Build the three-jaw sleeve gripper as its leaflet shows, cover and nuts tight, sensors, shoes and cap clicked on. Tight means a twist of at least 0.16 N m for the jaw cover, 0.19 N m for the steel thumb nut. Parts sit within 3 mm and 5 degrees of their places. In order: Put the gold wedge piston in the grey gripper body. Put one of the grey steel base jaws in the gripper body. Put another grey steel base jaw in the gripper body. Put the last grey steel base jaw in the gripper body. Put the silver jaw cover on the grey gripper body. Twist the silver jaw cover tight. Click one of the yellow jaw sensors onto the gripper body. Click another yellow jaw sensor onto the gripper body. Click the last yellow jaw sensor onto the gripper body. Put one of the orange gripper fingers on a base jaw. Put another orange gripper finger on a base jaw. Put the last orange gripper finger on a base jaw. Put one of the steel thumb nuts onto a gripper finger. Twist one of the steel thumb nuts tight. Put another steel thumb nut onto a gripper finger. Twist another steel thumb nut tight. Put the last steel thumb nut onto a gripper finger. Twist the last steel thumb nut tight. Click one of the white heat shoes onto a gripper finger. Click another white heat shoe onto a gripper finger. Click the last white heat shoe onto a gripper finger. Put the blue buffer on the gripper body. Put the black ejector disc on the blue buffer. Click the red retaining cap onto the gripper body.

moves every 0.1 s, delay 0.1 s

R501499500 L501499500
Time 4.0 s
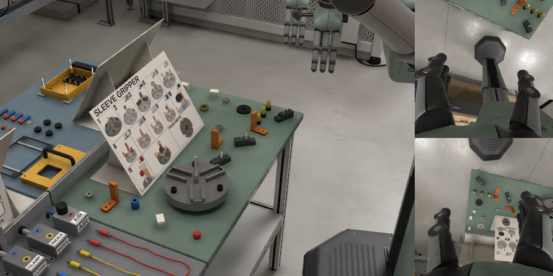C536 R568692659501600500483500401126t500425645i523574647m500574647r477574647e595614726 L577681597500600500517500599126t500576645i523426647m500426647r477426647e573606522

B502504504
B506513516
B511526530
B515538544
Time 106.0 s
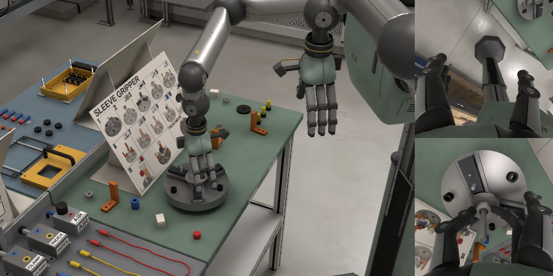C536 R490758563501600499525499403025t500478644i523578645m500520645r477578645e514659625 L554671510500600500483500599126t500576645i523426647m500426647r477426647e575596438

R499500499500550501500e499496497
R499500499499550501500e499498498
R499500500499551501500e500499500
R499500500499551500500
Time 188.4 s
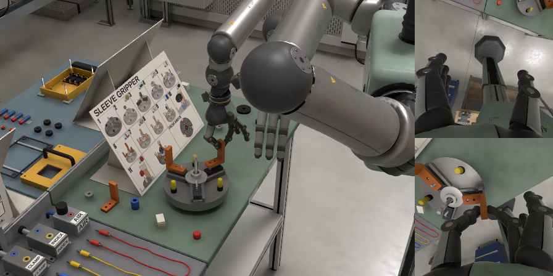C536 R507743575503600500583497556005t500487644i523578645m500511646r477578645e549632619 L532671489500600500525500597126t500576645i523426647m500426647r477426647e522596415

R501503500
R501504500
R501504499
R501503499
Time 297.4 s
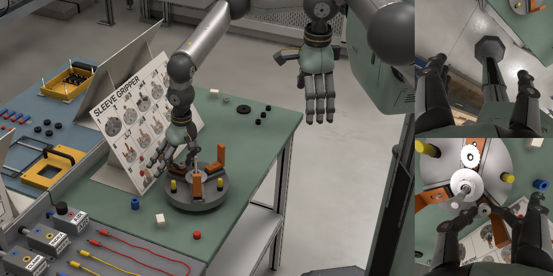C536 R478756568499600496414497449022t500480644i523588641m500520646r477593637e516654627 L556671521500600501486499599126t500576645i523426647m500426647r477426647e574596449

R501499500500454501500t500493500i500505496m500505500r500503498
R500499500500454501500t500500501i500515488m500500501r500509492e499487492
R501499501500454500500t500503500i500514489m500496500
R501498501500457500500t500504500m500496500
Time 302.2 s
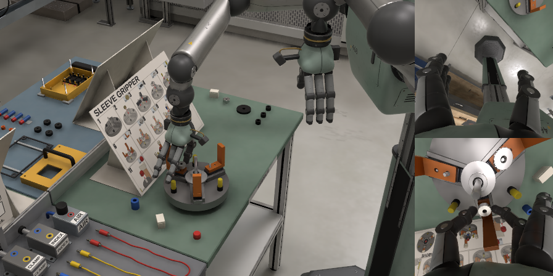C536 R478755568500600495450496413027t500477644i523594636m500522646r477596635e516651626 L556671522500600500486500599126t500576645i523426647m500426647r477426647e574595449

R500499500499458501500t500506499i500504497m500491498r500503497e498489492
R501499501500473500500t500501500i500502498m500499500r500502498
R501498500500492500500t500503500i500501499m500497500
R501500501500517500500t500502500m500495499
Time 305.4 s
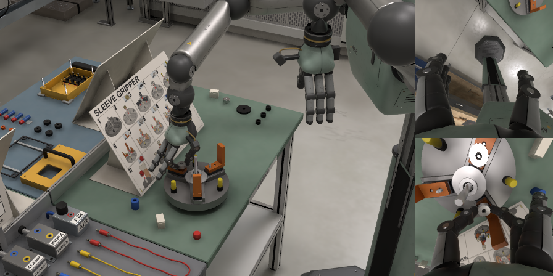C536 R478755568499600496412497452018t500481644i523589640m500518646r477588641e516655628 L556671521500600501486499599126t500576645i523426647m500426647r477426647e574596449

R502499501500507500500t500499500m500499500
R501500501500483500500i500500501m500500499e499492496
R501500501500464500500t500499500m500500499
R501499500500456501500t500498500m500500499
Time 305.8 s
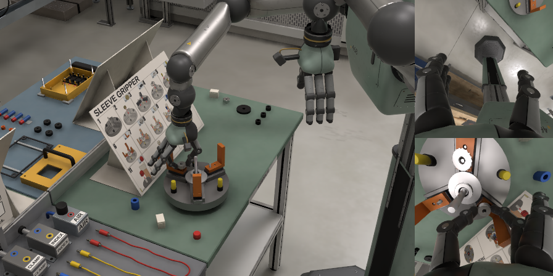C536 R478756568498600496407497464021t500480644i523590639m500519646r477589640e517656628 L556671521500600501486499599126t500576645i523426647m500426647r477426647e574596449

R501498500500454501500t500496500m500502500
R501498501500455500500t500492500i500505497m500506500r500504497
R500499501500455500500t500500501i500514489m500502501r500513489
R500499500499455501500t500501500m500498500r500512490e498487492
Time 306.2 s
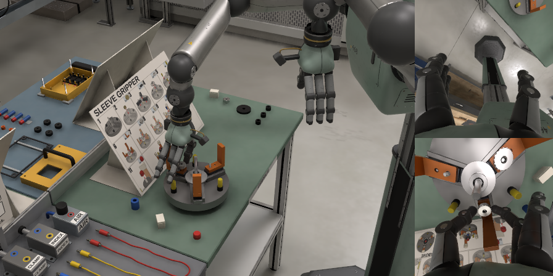C536 R479756568500600495450496413028t500477644i523590640m500522646r477590639e516652627 L556671521500600501486500599126t500576645i523426647m500426647r477426647e574596449

R501499500499457501500t500507499i500507494m500490498r500507495
R501498501500473501500t500501500i500503497m500498500r500504497
R501499501500492500500t500503500i500502498m500498500
R501499501500517499500t500502499i500501499m500497499
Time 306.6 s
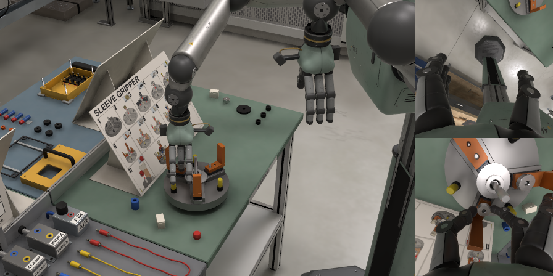C536 R478756568502600494505494400022t500479644i523601631m500519646r477601630e516647625 L556671521500600501486499599126t500576645i523426647m500426647r477426647e574595449

R502500501500537499500t500508498i500496504m500488496r500497503
R501500501500545500500t500512496i500494505m500481493r500493506
R501499501500545500500i500494505r500492506
R502499501501545500500t500511496i500494505r500493506e501510500
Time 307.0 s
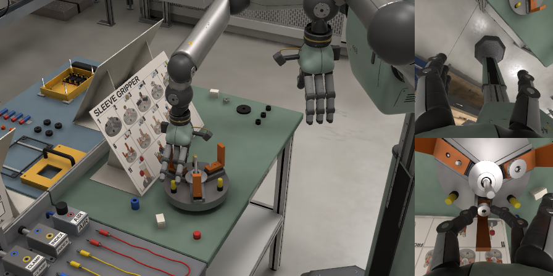C536 R478756568501600494471495405020t500480644i523600631m500518646r477601631e516651627 L556671521500600501486499599126t500576645i523426647m500426647r477426647e574595449

R502499501501545499500i500494505r500494505
R502499501500546499500i500493505r500493504
R502500501500543500500r500495503
R502500501500527500500e500504497
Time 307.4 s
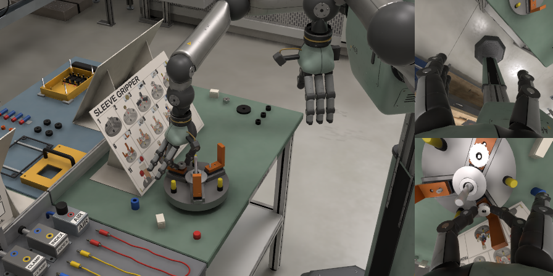C536 R478755568499600496412497452019t500481644i523592638m500517646r477591638e517656628 L556671521500600501486499599126t500576645i523426647m500426647r477426647e574595449

Ri500497502
hold
hold
R501499501500500500500t500505498m500491497r500503499
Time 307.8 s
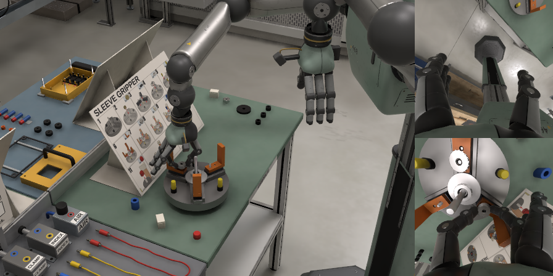C536 R478756568498600497403498475019t500481644i523587641m500518646r477584643e517657628 L556671521500600501486499599126t500576645i523426647m500426647r477426647e574596449

R501499501500498500500t500501500i500501499m500499500r500501500
R501499501500482500500t500499500m500501500
R501499501500464501500r500498501
R501499500500455501500t500499500m500500499
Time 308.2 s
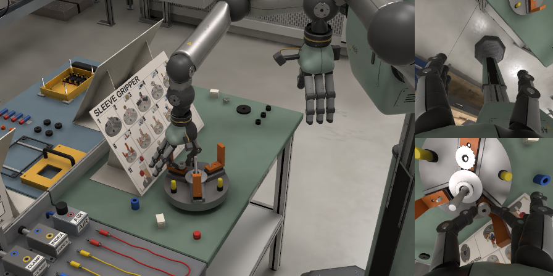C536 R478755569499600497410497457022t500480644i523587641m500519646r477585643e516656627 L556671521500600501486499599126t500576645i523426647m500426647r477426647e574596449

R501499500500454500500t500498500i500502499m500501500r500499500
R501499500499454500500t500494500i500504498m500504500r500504498e499488495
R501499501499454501500t500501500i500514489m500499500r500519486
R500498501500454501500t500507499i500509493m500491498r500515489
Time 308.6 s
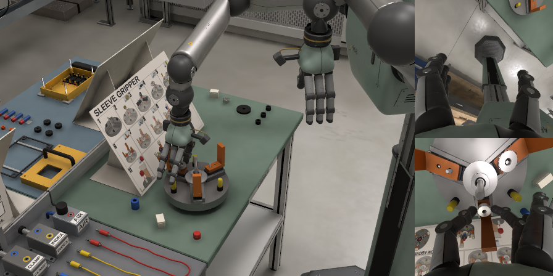C536 R478756568501600495458495409027t500477644i523591638m500522646r477586642e516652627 L556671521500600501486500599126t500576645i523426647m500426647r477426647e574596449

R501498501500458501500t500500501i500509492m500500501r500513490
R501499501500472500500t500499501
R501499501500493500500t500503499i500505496m500495498r500506495
R501499500500518500500t500509497i500501499m500485495r500500499
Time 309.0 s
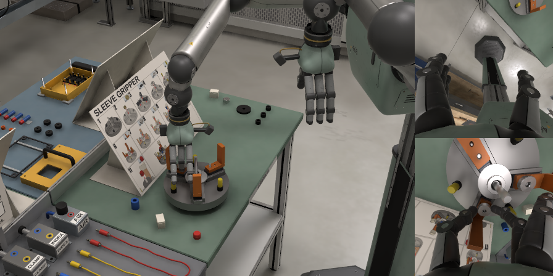C536 R478756568502600495507495400024t500479645i523598633m500521647r477599632e516648625 L556671521500600501486499599126t500576645i523426647m500426647r477426647e574596449

R502500500500536500500t500513495i500497502m500480492r500495504e500507501
R502500501500544500500i500494505m500483494r500494505
R502499501500546499500i500495504r500494505
R502499501500547499500i500497502r500494505
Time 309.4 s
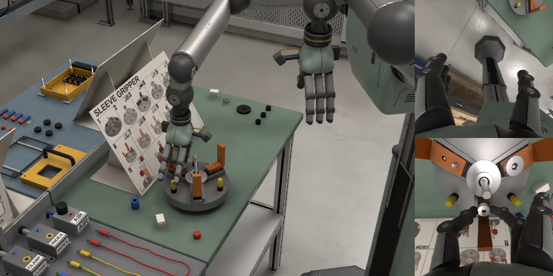C536 R478756568500600495455495411018t500481644i523592638m500517645r477596635e516650626 L556671521500600501486499599126t500576645i523426647m500426647r477426647e574595449

R501500501500546500500i500497502r500494504
R502499501500545500500e500510499
R502499501500543499500t500508497m500487495r500499501
R502500501500527499500t500503499i500501500m500495499r500504497
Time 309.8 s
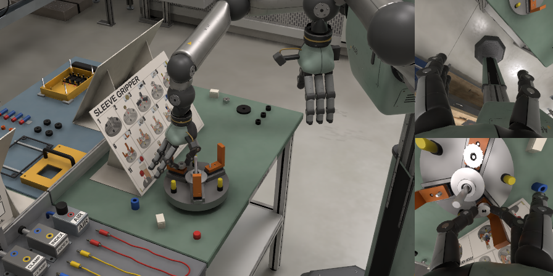C536 R478755568498600496409497459019t500481644i523589640m500518646r477586642e516655628 L556671521500600501486499599126t500576645i523426647m500426647r477426647e574596449

R501500501500507500500t500499500m500500501r500506496
R501499501500483501500m500501500
R501499501500464501500t500499500
R501499501500456500500t500499500m500500499e498489494
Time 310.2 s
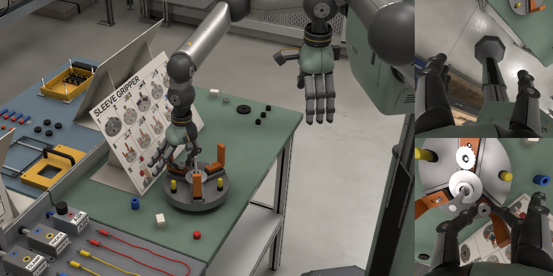C536 R478756568498600496410497457022t500480644i523589640m500520646r477590639e517657628 L556671521500600501486499599126t500576645i523426647m500426647r477426647e574596449

R501499500500453500500t500496500m500502499
R501498500500453501500t500494500i500505496m500504499r500505496
R501499500499454501500t500500501i500514489m500500501r500512490
R500498500499454501500t500503501m500498501e499487493
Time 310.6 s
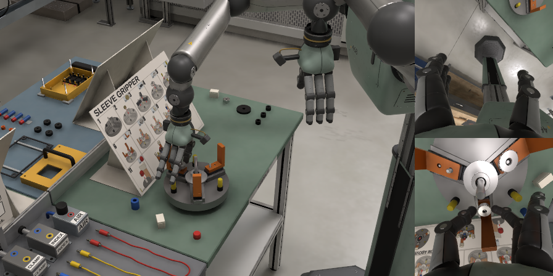C536 R478756568500600495459495409028t500476644i523590640m500523645r477592638e516652627 L556671521500600501486499599126t500576645i523426647m500426647r477426647e574596449

R501499501500458501500t500503501
R501498501500473500500t500503500m500496500
R501499500500493500500t500505499i500501499m500493498r500503497
R501499500500517500500t500510497i500497503m500486495r500499501
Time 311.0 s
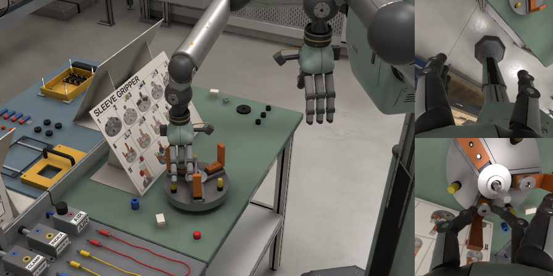C536 R478755568502600494506494400023t500479645i523602630m500520647r477600632e516647625 L556671521500600501486499599126t500576645i523426647m500426647r477426647e574596449

R502500501500537500500t500511496i500493506m500484494r500495504
R502500501500545499500t500511496r500494505
R502500501500546499500i500493505m500484494r500494505e501512502
R502500501500546500500t500511496i500493505r500494504
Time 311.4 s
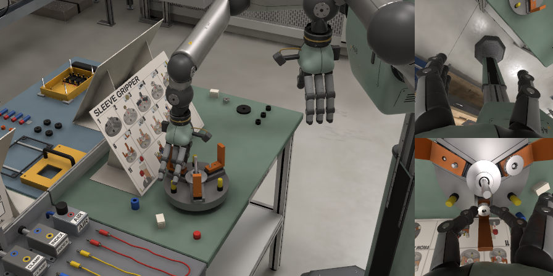C536 R478756568500600495455495411019t500481644i523596635m500518646r477595636e516651627 L556671522500600501486500599126t500576645i523426647m500426647r477426647e574596449

R502499500501546500500
R502500500500546499500i500493504r500498501e501511498
R501500501500543499500t500508497i500496503m500488496
R501499501500527500500t500503499i500501500m500496499
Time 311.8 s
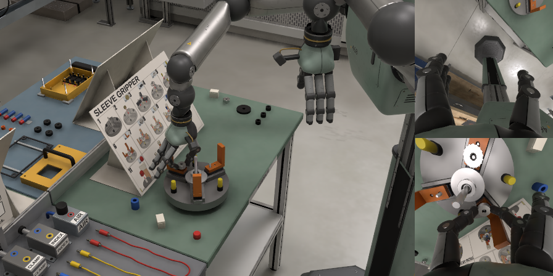C536 R478756568499600496408497460018t500482644i523588640m500518646r477585642e516656628 L556671521500600501486499599126t500576645i523426647m500426647r477426647e574596449

R502500501500507500500t500499500i500504497m500501500
R501500501500483500500
R501499501500464501500t500499500i500504497r500503498
R501498500500455501500t500499500i500504497m500500499r500504497e498487495
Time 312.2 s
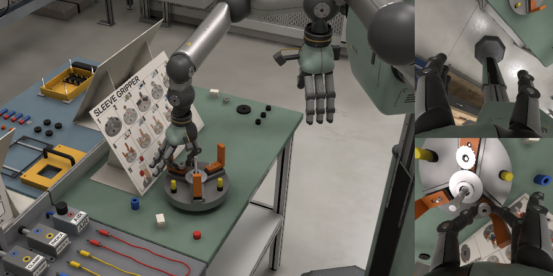C536 R478756568499600497407498464022t500481644i523588640m500520646r477584643e517657628 L556671521500600501486499599126t500576645i523426647m500426647r477426647e574596449

R501499500500454500500t500497500i500504497m500502500
R500499500499455500500t500493500i500507495m500506500r500507496
R500499501499455501500t500501500i500514489m500500501r500519486
R500498501500455501500t500503500m500497500
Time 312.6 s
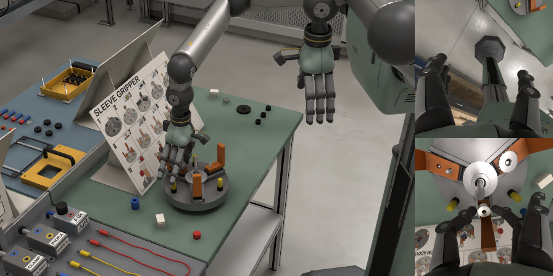C536 R478756568501600495458495410029t500476645i523591639m500523646r477586642e516652627 L556671521500600501486499599126t500576645i523426647m500426647r477426647e574595449

R501499501500457501500m500496500e499487491
R501498501500472500500t500501500m500498500
R502499500500493500500t500504499i500500499m500493498r500501499
R502500500500517500500t500509497i500497503m500486495r500497503
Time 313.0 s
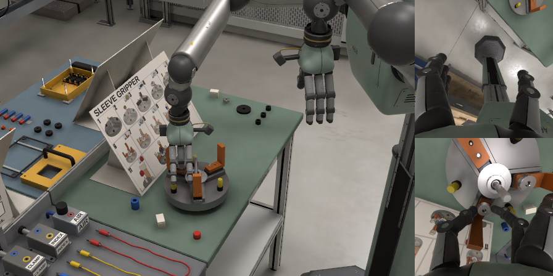C536 R478755568502600495506495400023t500479645i523602630m500520646r477602630e516647624 L556671521500600501486500599126t500576645i523426647m500426647r477426647e574596449

R502500501500536500500t500513496i500493506m500481493r500493506
R501499501500544499500i500493506m500483494
R501499501500546499500t500512496i500493506r500492506
R501499501500546500500i500494504r500493505e501510502
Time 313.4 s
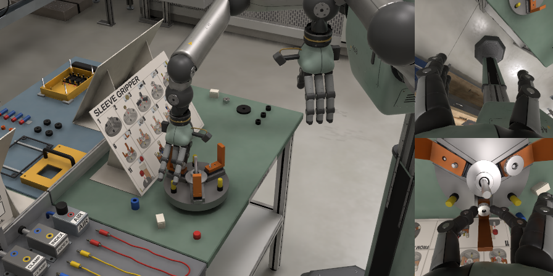C536 R478756568501600495455496411018t500481644i523595636m500518646r477596635e516651626 L556671521500600501486499599126t500576645i523426647m500426647r477426647e574596449

R502500501500546500500t500511496i500496503
R502500501500545500500t500510496i500498501m500484494r500495503
R502500501500542499500t500507497m500488496
R501500501500527499500t500502499m500496499r500501500
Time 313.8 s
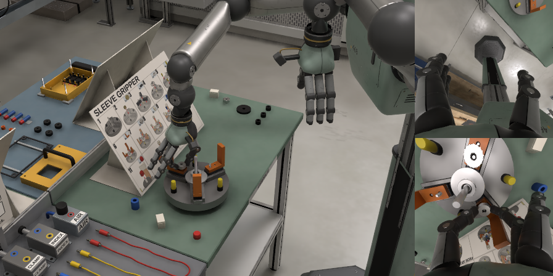C536 R478756568498600496409497460018t500482644i523588640m500518646r477589640e517656628 L556671521500600501486499599126t500576645i523426647m500426647r477426647e574596449

R501499501501507500500t500499500m500500501r500503498
R502499501500483501500m500501500e498494497
R501499501500464501500t500499500
R501499501500456500500t500499500m500500499
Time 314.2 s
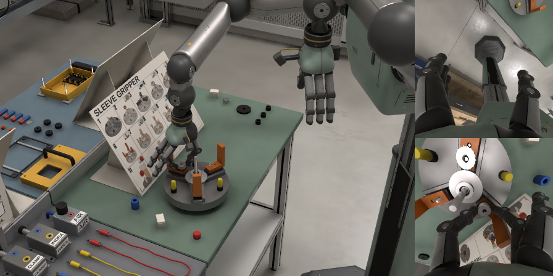C536 R478756569498600497410497457022t500480644i523589640m500520647r477591639e517657628 L556671521500600501486499599126t500576645i523426647m500426647r477426647e574596449

R501499500499454500500t500497500m500502499
R501499500499454501500t500493500i500505497m500506499r500504497e498487495
R501499500500454501500t500501500i500513489m500500501r500512491
R501498500500455501500m500497501
